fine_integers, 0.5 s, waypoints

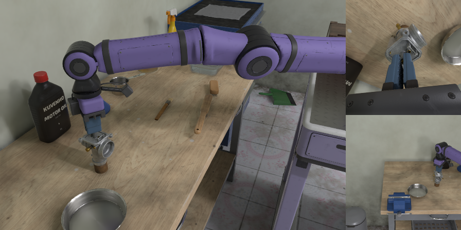R 722 -804 153, 1 -1 -100, 60 80 0, 6. Camera 1234 -332 622, -76 -35 -55, -42 91 -1
72203,-80365,15297,9935,29687,-56,565

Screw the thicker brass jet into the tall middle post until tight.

72167,-80365,15418,5976,30772,-16,1365
